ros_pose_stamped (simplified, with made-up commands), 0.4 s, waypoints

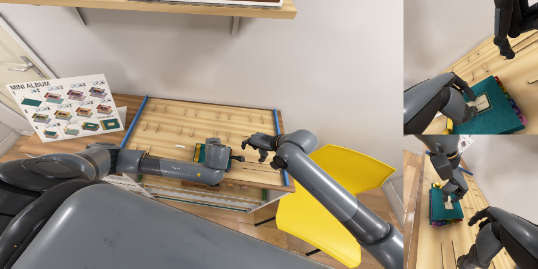R 471 -91 119, 0 -2 -100, 56 83 -2, 47, tips 17 3 123, 27 89 125, 6 44 75, -13 40 67. L 438 67 68, -2 1 -100, -93 -36 2, 2, tips 16 -34 123, 25 -61 124, 6 -45 63, -14 -43 57. Base. Head 19 56. Camera 117 23 705, 53 18 -83, 32 -95 0
right_pose: {position: {x: 0.4713, y: -0.0908, z: 0.1194}, orientation: {x: 0.295, y: 0.956, z: -0.009, w: 0.001}}
right_gripper: {position: 0.0466}
right_thumb: {thumb_x: 0.0166, thumb_y: 0.0031, thumb_z: 0.1229}
right_index: {index_x: 0.0274, index_y: 0.0890, index_z: 0.1247}
right_middle: {middle_x: 0.0056, middle_y: 0.0435, middle_z: 0.0745}
right_ring: {ring_x: -0.0131, ring_y: 0.0403, ring_z: 0.0667}
left_pose: {position: {x: 0.4377, y: 0.0671, z: 0.0678}, orientation: {x: 0.825, y: -0.565, z: -0.011, w: 0.003}}
left_gripper: {position: 0.0024}
left_thumb: {thumb_x: 0.0163, thumb_y: -0.0339, thumb_z: 0.1227}
left_index: {index_x: 0.0248, index_y: -0.0607, index_z: 0.1239}
left_middle: {middle_x: 0.0056, middle_y: -0.0450, middle_z: 0.0635}
left_ring: {ring_x: -0.0135, ring_y: -0.0427, ring_z: 0.0566}
base: {forward: 0.0000, left: 0.0000, turn_left: 0.000}
head: {pan: 0.324, tilt: 0.980}

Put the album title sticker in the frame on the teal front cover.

right_pose: {position: {x: 0.4708, y: -0.0902, z: 0.1191}, orientation: {x: 0.295, y: 0.956, z: -0.009, w: 0.001}}
right_gripper: {position: 0.0463}
right_thumb: {thumb_x: 0.0170, thumb_y: 0.0036, thumb_z: 0.1223}
right_index: {index_x: 0.0271, index_y: 0.0892, index_z: 0.1247}
right_middle: {middle_x: 0.0056, middle_y: 0.0433, middle_z: 0.0748}
right_ring: {ring_x: -0.0131, ring_y: 0.0406, ring_z: 0.0667}
left_pose: {position: {x: 0.4377, y: 0.0671, z: 0.0679}, orientation: {x: 0.825, y: -0.565, z: -0.011, w: 0.003}}
left_gripper: {position: 0.0127}
left_thumb: {thumb_x: 0.0169, thumb_y: -0.0261, thumb_z: 0.1235}
left_index: {index_x: 0.0253, index_y: -0.0662, index_z: 0.1248}
left_middle: {middle_x: 0.0056, middle_y: -0.0437, middle_z: 0.0741}
left_ring: {ring_x: -0.0135, ring_y: -0.0404, ring_z: 0.0657}
base: {forward: 0.0000, left: 0.0001, turn_left: 0.001}
head: {pan: 0.327, tilt: 0.979}
